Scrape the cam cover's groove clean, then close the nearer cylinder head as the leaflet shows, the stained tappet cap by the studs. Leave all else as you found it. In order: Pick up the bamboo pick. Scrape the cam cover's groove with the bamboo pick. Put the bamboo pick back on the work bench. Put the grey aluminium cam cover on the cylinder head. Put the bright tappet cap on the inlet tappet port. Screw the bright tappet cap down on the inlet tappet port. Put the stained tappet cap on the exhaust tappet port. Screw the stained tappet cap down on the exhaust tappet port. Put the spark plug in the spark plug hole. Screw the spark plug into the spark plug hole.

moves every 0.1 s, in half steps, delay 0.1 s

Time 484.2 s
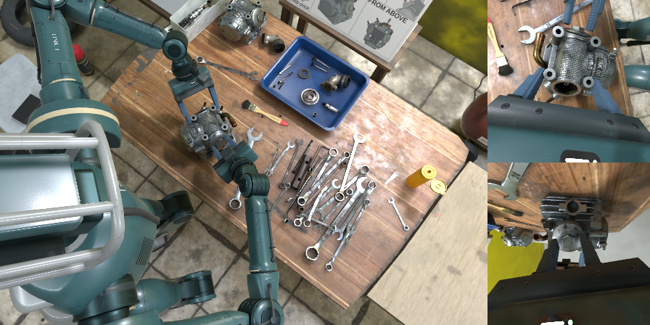C572 R486754346457555572430530435037e512724232 L475751367528582450414499449082e391677403

R499502502550434416500
R498502503551436417500e501500503
R498502503549440422500
R499502502531462449500
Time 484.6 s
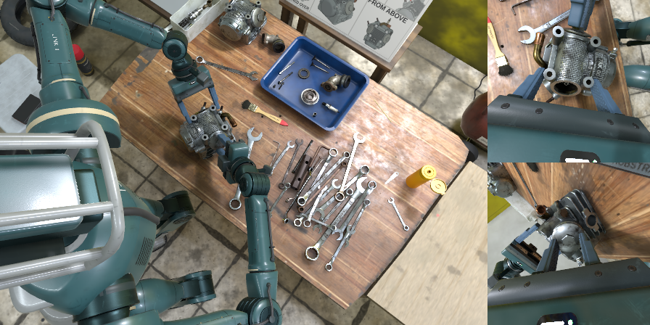C572 R486754347457554572499579439037e512725232 L475751367528582450414499449082e391677403

R500500500511486481500
R500500500
hold
R500500500500500500473
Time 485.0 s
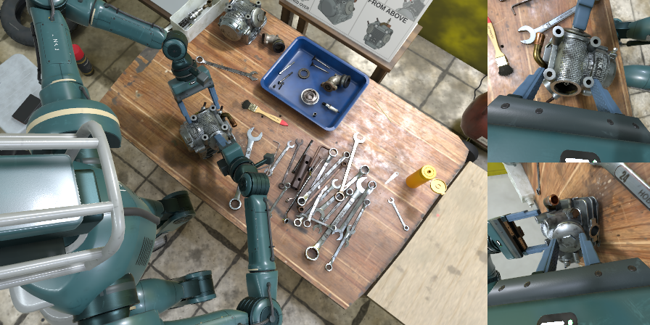C572 R486754347457555572527584453037e512725233 L475751367528582450414499449082e391677403

R499500502
hold
hold
hold
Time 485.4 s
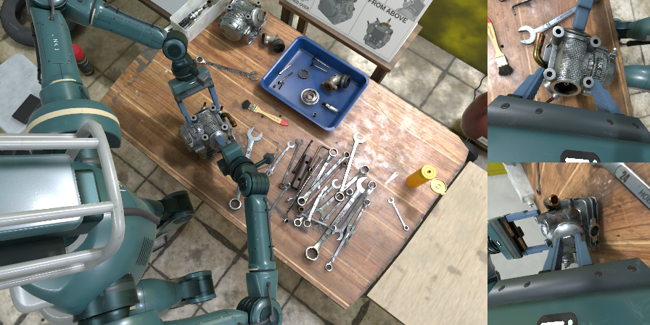C572 R486754347457555572527584453022e512725233 L475751367528582450414499449082e391677403

hold
R500500500497504505500
R500500500481526533500
R500500500463548562500
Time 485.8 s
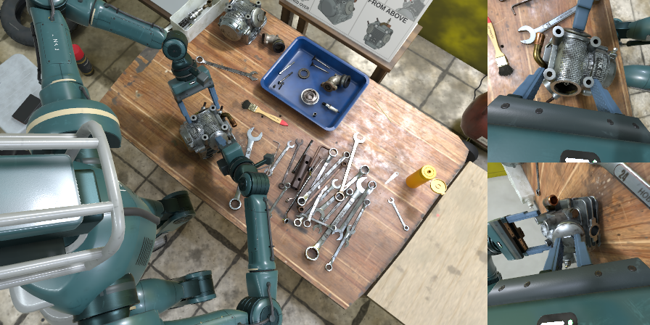C572 R486754347457555572522584450021e512725233 L475751368528582450414499449082e391677403

R500500500455558576500e502496501
R500500500454558577500
R500500500454558577500
R500500500453560579500e503496502
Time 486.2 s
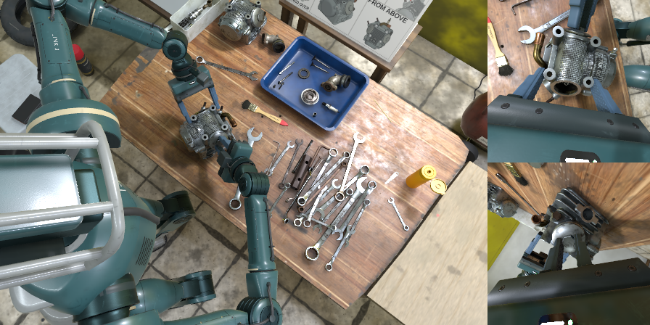C572 R486754347457554572455556431021e512725233 L475751368528582450414499449082e391677403

R500500500451560578500
R500500500451560578500
R500500500454560577500
R500500500454558577500e502494501
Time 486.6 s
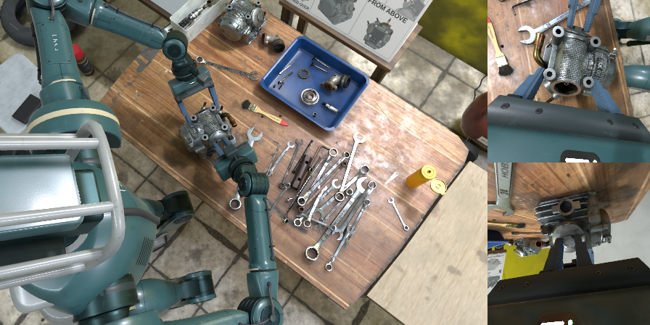C572 R486754347457555572412494452021e512724233 L475751368528582450414499449082e391677403

R500500500454558577500
R500500500453560579500
R500500500453560579500e503494502
R500500500454560577500
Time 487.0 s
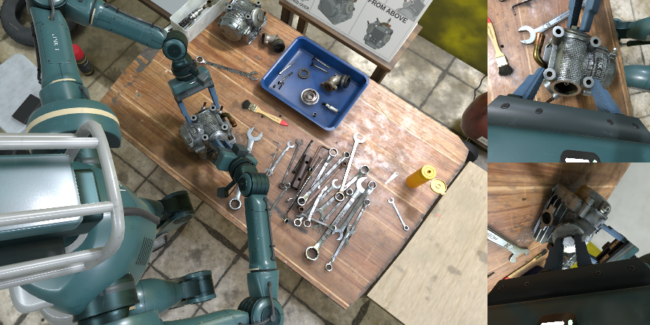C572 R486754347457554572424435503021e512724233 L475751368528582450414499449082e391677403

R500500500454558577500
R500500500451558578500
R500500500451560578500e505490503
R500500500454560577500
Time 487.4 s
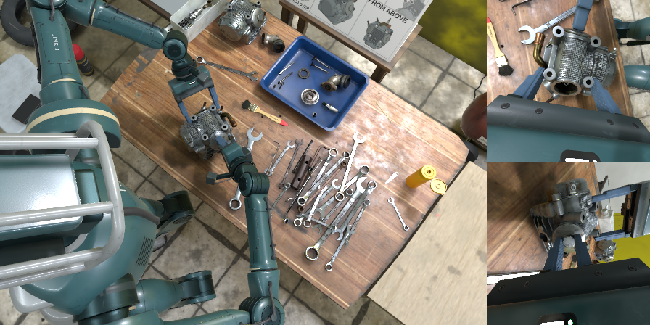C572 R486754347456554572482417552021e513723233 L475751368528582450414499449082e391677403

R500500500454560577500e506490501
R500500500453560579500
R500500500454560577500
R500500500452560577500e505488503
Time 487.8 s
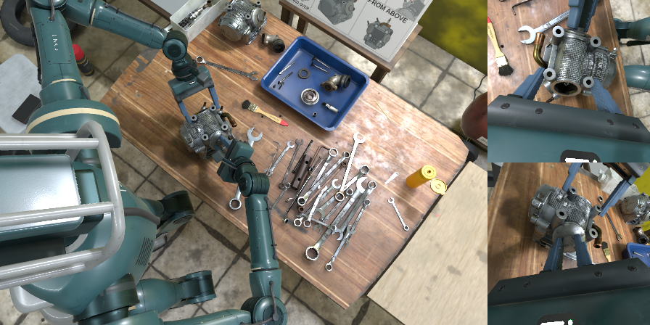C572 R486754347457554572551449569021e514721233 L475751368528582450414499449082e391677403

R500500500451560578500
R500500500453560579500e505486503
R500500500454560577500
R500500500457556572500
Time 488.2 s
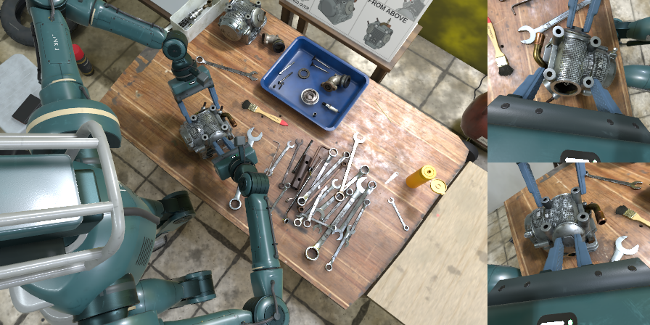C572 R486754347457554572589513544021e515719233 L475751368528582450414499449082e391677403

R500500500472534546500
hold
R500500500499502502500
hold
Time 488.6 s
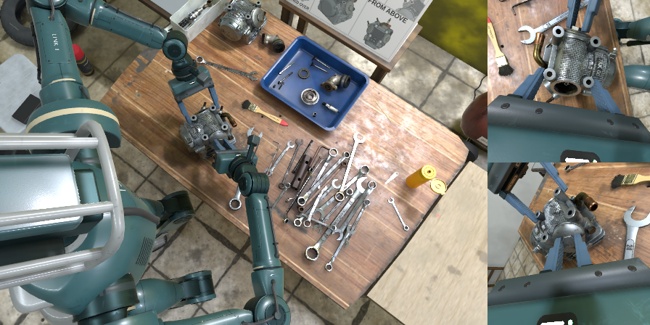C572 R486754347457554572588543520021e515718233 L475751368528582450414499449082e391677403

hold
R500500500520474465516
R501498498541448431500e499506497
R502498497550436416500
R501498498551436414500
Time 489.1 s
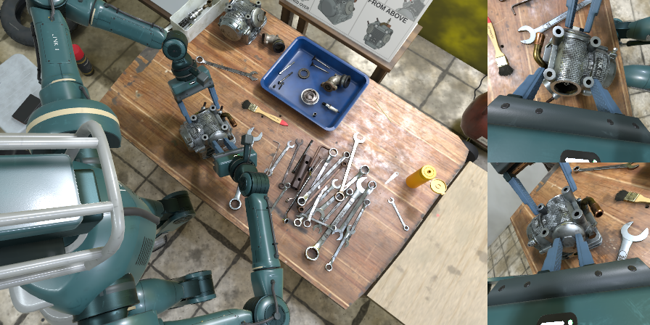C572 R486754347457554572590517541029e515719233 L475751368528582450414499449082e391677403

R500500500550436416500
R500500500550436416500
R500500500550434416500e497504501
R500500500550434416500
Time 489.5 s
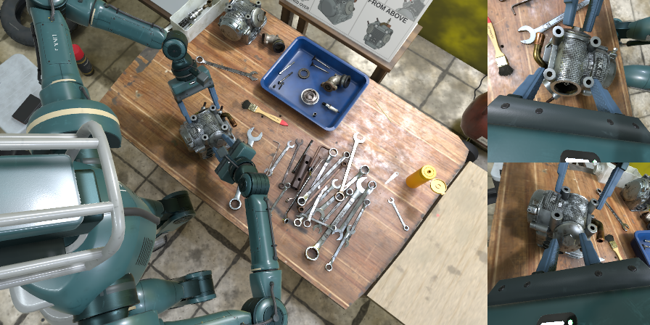C572 R486754347457555572550448569037e514721232 L475751368528582450414499449082e391677403

R500500500550436416500
R500502500551436414500
R500500500551434414500
R500500500550434416500e497504501
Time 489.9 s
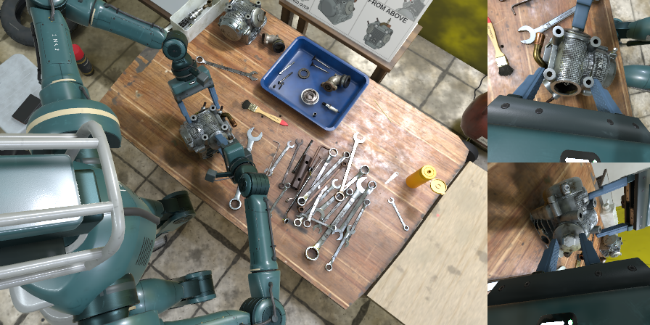C572 R486754347457555572474416548037e513723232 L475751368528582450414499449082e391677403

R499500502550436416500
R500500500550436416500
R500500500550434416500e500500500
R500500500550434416500
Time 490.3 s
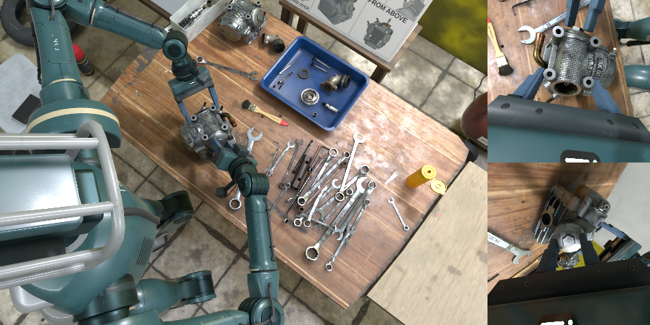C572 R486754347457555572417445492037e513724232 L475751368528582450414499449082e391677403

R499500502551436417500
R500500500551436417500
R500500500551436414500
R500500500550436416500e502498501
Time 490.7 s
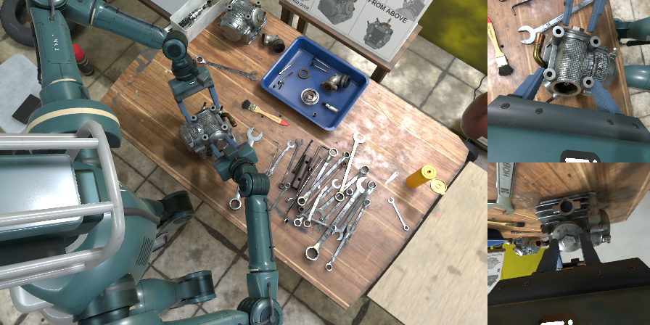C572 R486754347457554572420513442037e512725232 L475751368528582450414499449082e391677403

R499500502550436416500
R499502502551436414500
R496502503551434414500
R498502503547440421500
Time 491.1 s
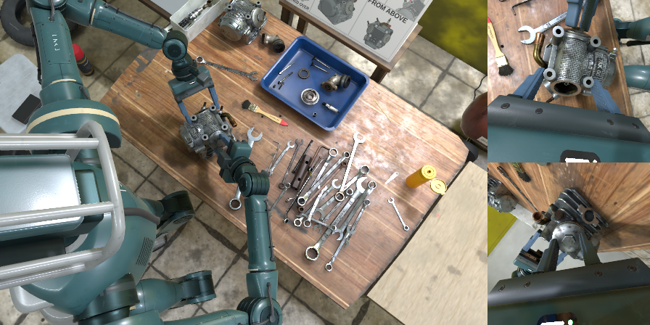C572 R486754347457555572480572433037e512725233 L475751368528582450414499449082e391677403

R501502503529462452500
R502500501510486483500
R500500500502498497500
hold
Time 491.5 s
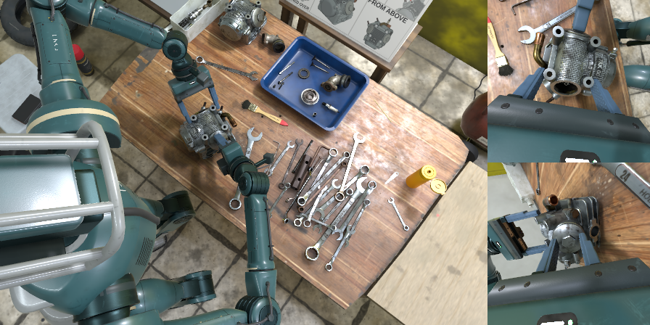C572 R486754348456555572527584452037e511726233 L475751368528582450414499449082e391677403

R501500498500502500473
hold
hold
hold
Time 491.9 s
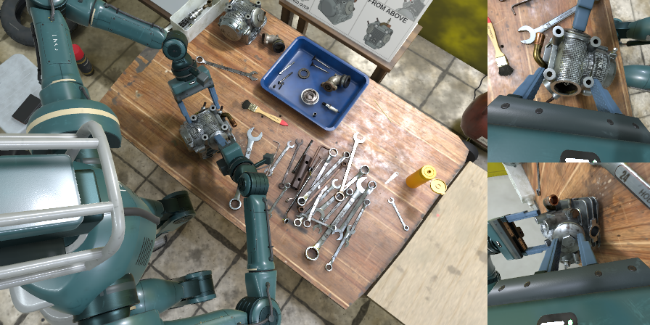C572 R486754347457555572527584452026e511726233 L475751368528582450414499449082e391677403

hold
hold
R500500500496504507500
R500500500481524533500e503494502
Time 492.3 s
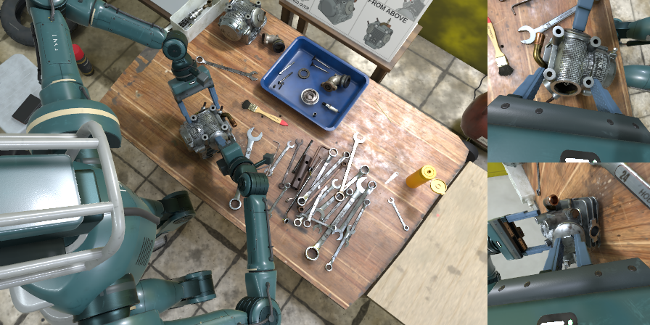C572 R486754347457555572527584452021e511726233 L475751368528582450414499449082e391677403

R500500500463546562500
R500500500455556576500
R500500500454558577500
R500500500454558577500e502494501
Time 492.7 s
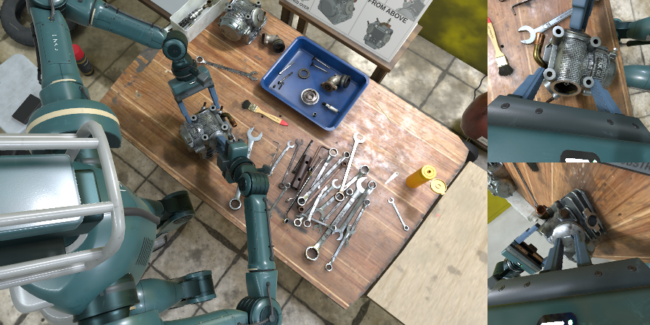C572 R486754347457554572480572434021e512726233 L475751368528582450414499449082e391677403

R500500500454560577500
R500500500451560578500
R500500500453558579500
R500500500453560579500e504494500
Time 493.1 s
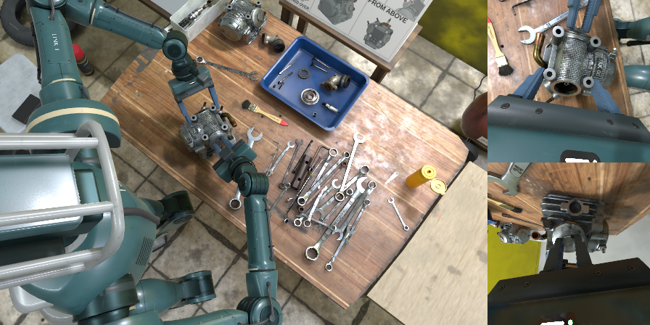C572 R486754347457555572423519439021e512725233 L475751368528582450414499449082e391677403

R500500500454560577500
R500500500454560577500
R500500500453560579500
R500500500453560579500e503492502
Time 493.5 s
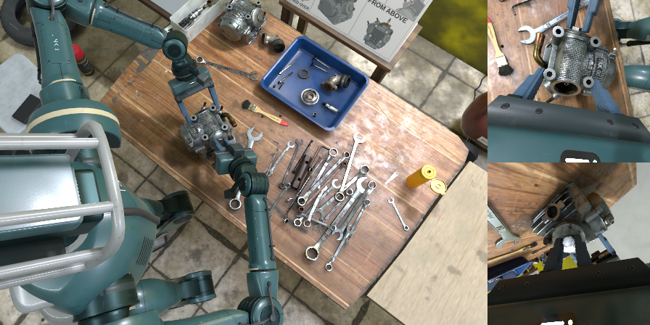C572 R486754347457554572413454482021e512724233 L475751368528582450414499449082e391677403

R500500500451558578500
R500500500451560578500
R500500500455558576500
R500500500518478471500 L500500500
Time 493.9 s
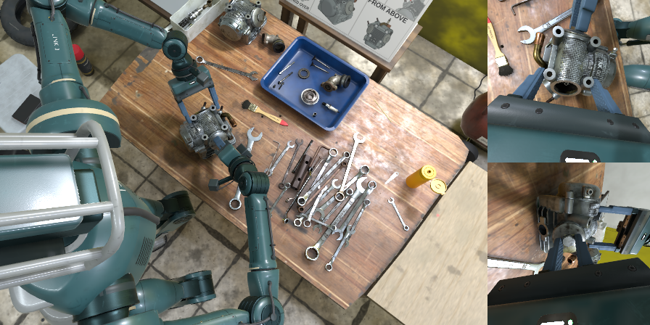C572 R486754348457555572455418536024e513723233 L475751368528582450414499449082e391677403

hold
hold
R500500500504494493500
hold
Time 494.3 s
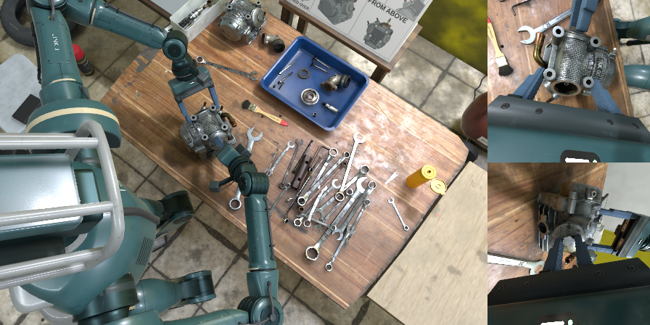C572 R486754348457554572442422524021e512724233 L475751368528582450414499449082e391677403

R500500500496504507500
R500500500491512516500
R500500500489514519500e504492500
R500500500493510512500
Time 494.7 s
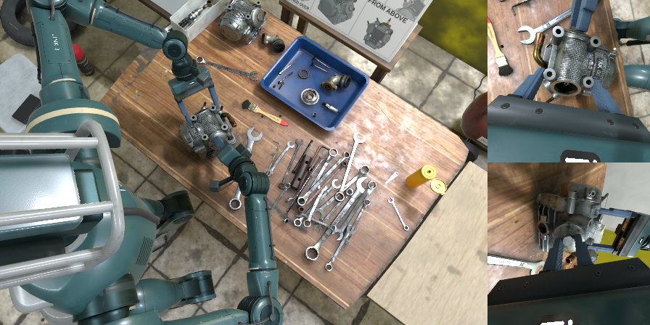C572 R486754348457554572445421527022e512724233 L475751368528582450414499449082e391677403

hold
hold
R500500500494506510500
R500500500491510516500
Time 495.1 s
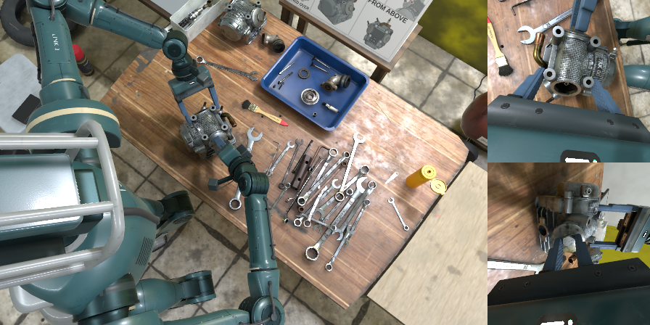C572 R486754348457554572450419531022e513723233 L475751368528582450414499449082e391677403

R500500500493510512500
hold
hold
R500500500499500502532 L500500500500500500515
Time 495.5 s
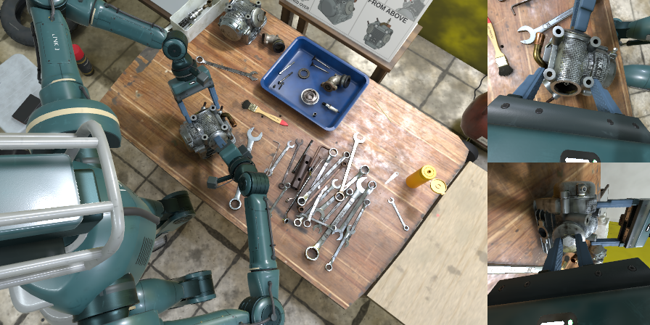C572 R486754348457554572457417537023e513723233 L475751368528582450414499449082e391677403

hold
hold
hold
hold
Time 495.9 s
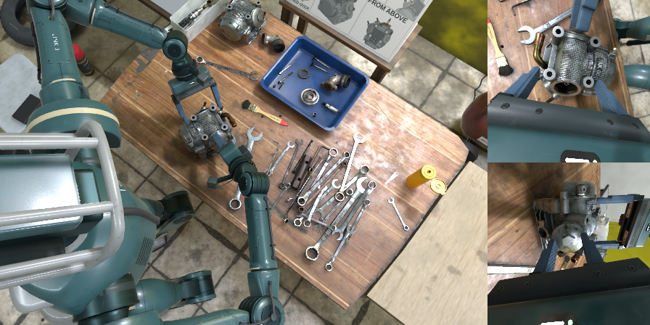C572 R486754348457554572458417537047e513723233 L475751368528582450414499449097e391677403

hold
R503498495 L499496502
R522480469497500501500 L493480512
R545464440495502502500 L488462521
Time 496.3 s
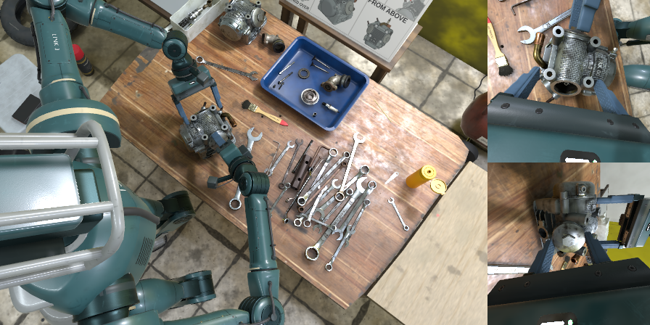C572 R486754347456554572458417537055e513723233 L475750368528582450414499449097e391677403

R563470425486508501500 L492452518498500499500
R573484424477512503500 L503452511494500499500
R578492427472514505500 L520460493487504495500
R580494428471516507500e517454454 L535468474480506491500
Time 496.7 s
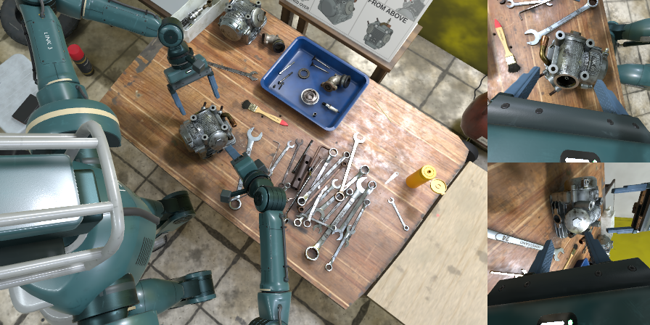C572 R498748333459561568461421547055e517717220 L474741371529581448414498449097e388671401

R580496428470516504500 L541474463477506492500
R581496426471516502500 L542476462477506492500
R581494426473516503500 L542478462480506491500
R581496426473518503500 L542478462480504491500
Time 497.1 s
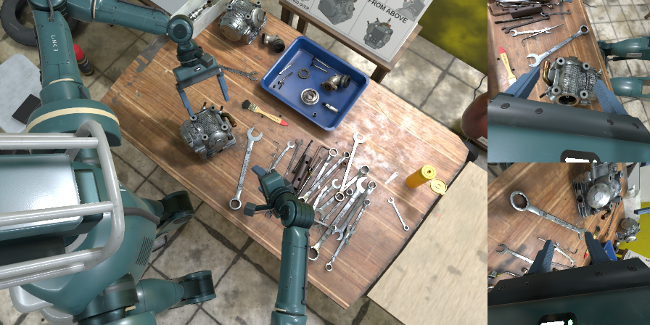C572 R515747317465573559470432567055e520708211 L482735364530570435411496454097e392681404

R581496426472520500500 L544478463480504491500
R581494426473520499500 L543478464480506491500
R581494426475520500500e504464481 L541478463480506491500
R581494426475520500500e503464486 L542476462478504490500
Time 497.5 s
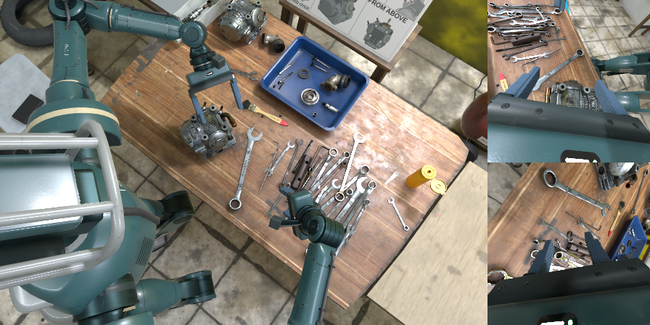C572 R532746301471583548482446582055e521701205 L491730357532557424409495458097e399693405

R581494426476520498500e503470490 L542476462478504490500
R581494426474520497500e500472491 L543478464480504491500
R579494425475522495500e504472497 L541478463480504491500
R579494425475522495500 L541476463481504489500
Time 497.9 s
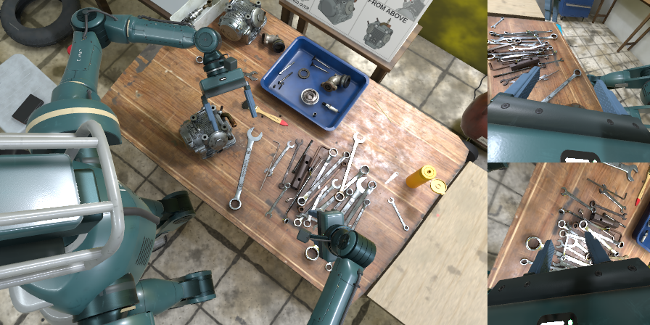C572 R550745285478591535495463593055e521695202 L500725349532543415407495463097e407705405

R581492426477522496500 L541476463481504489500
R581492426478522494500 L543476464478504490500
R582494424477524492500 L542478466478504490500
R582492424477524492500 L540476465480502491500
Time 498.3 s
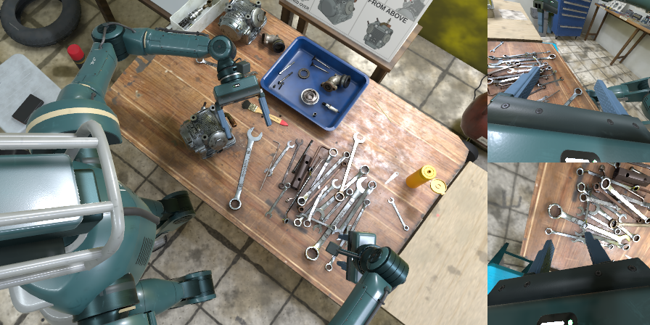C572 R567743269486596522509479597055e522690203 L509720341531527409406497467097e417715402

R581490426479524493500 L540474465480502491500
R581490426480524491500 L542476466480504491500
R577492428481522489500 L539478467481504489500
R574492434481520489500 L536478468481502489500
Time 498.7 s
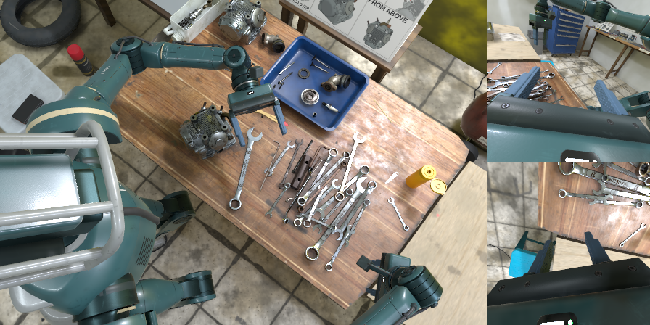C572 R584742252494599509526493596055e523687210 L517714333530511405405498470097e427722396

R548494456486514492500 L523486479487500495500
R519498483 L511494492
hold
hold
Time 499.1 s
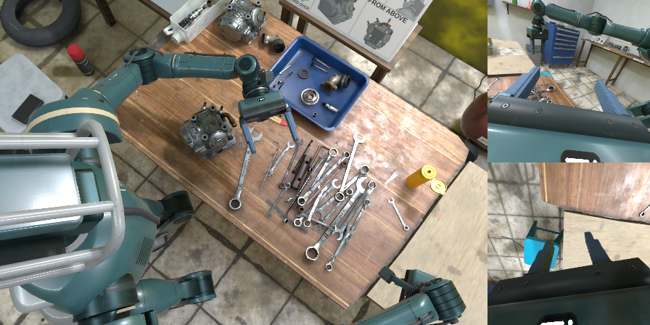C572 R594740242499600500536501593055e524685219 L523711329529500404404499471097e433727392

hold
B500500504
B501499512
B501497522
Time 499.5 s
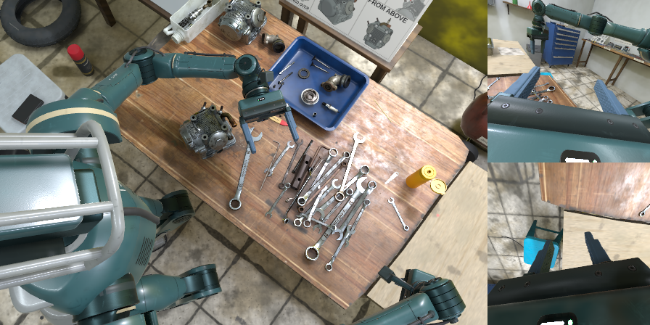C572 R594740243499600499536501593055e524685220 L522711329530500404404499470097e433727392

B502496532
B503495542
B503494551
B503494558
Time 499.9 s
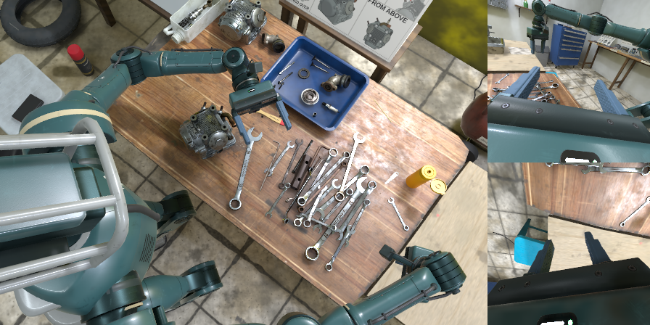C572 R597740258499600499527501596055e529685228 L518711337538501408408499462097e423727392

L498500499 B504493564
B505492570
B505491575
B505491579
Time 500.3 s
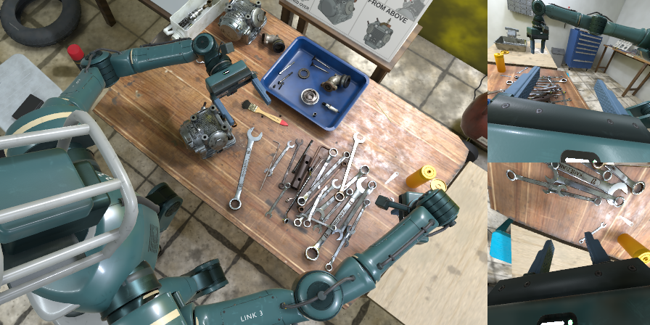C572 R599741290499600499508501600055e538685248 L506711353555501416416499445097e403727389

B505492580
B505492581
B505491580
B505491579
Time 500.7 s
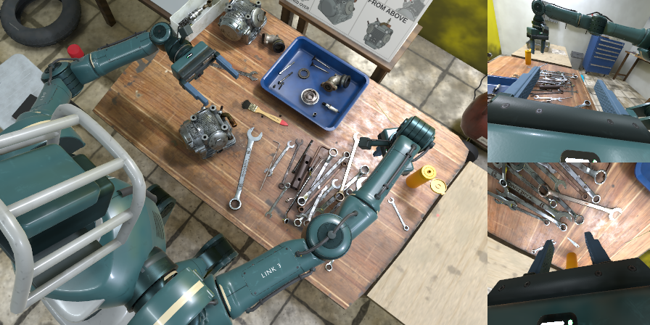C572 R593741330499600499484501599055e543685275 L487711369573501432432499427097e378727379

B505492576
B504492571
B504493565
B503493559
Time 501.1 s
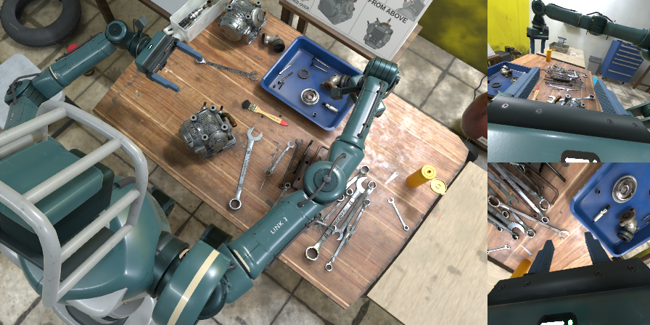C572 R578741366500600499462501593055e542685300 L466711379587500450450499413097e358727365

B503494551
B503495543
B502497533
B501498524
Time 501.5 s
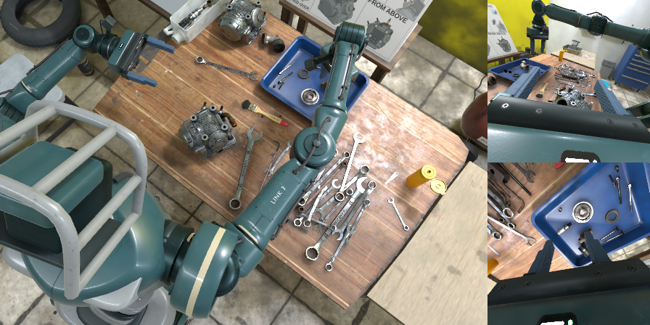C572 R563740388500600499448501586055e538685317 L451711384593501465465499407097e346727352

B501498514
hold
hold
hold
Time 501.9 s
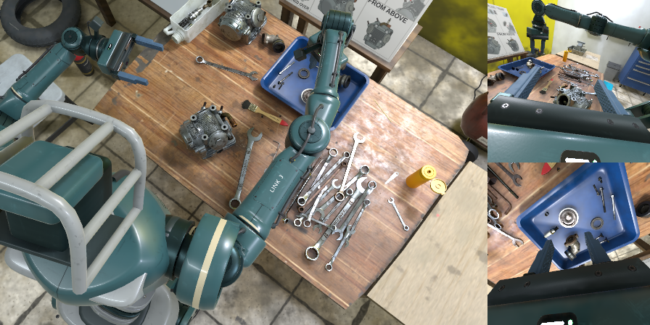C572 R558741394500600499444501583055e537685323 L446711385595500469469499405097e343727348

hold
hold
hold
R500508500e500508500 L500508500e500508500
R500522500e500522500 L500522500e500522500
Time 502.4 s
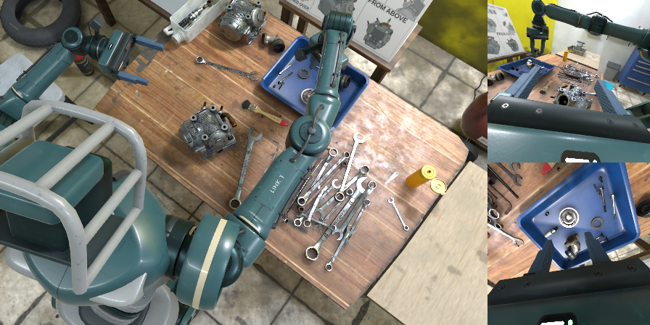C572 R558741394500600499444501583055e537685322 L446711385595500469469499405097e343727348

R500536500e500536500 L500536500e500536500
R500538500e500538500 L500538500e500538500
R500528500e500528500 L500528500e500530500
hold
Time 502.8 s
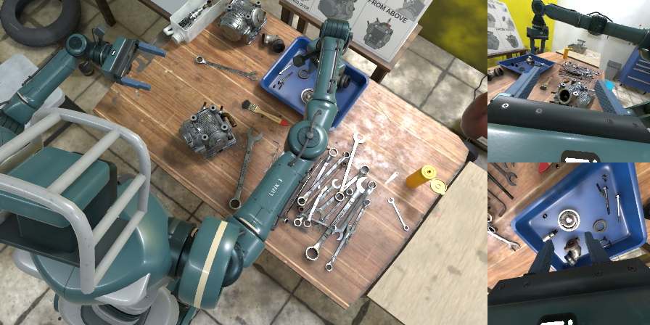C572 R558748394500600499444501583055e537692322 L446719385595501469469499405097e343733348

hold
hold
hold
hold
R497544498500498500500
